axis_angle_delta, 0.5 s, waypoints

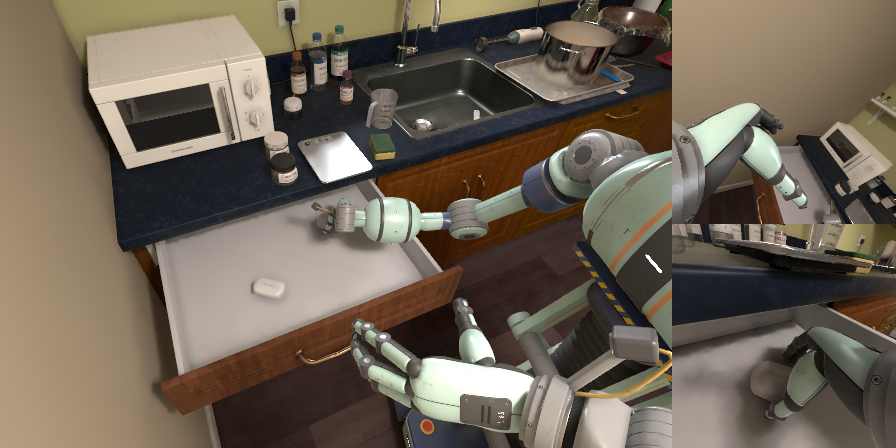R 521 -568 21, 32 -29 -90, -57 -82 6, 78, tips 15 0 125, 21 93 126, 4 93 125, -12 94 122. L 523 80 536, 9 -91 -40, -99 -11 2, 96, tips 15 12 123, 21 -106 124, 4 -106 125, -13 -107 122. Camera 638 284 920, -10 -68 -73, -99 14 0

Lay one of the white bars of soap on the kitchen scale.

right position: -0.1 0.0 0.1; gripper: 7.8; thumb: 0.0 0.0 0.0; middle: 0.0 0.0 0.0; ring: 0.0 -0.1 0.0
left position: 0.0 0.0 0.0; rotation: -0.62 -0.76 -0.20 0.1
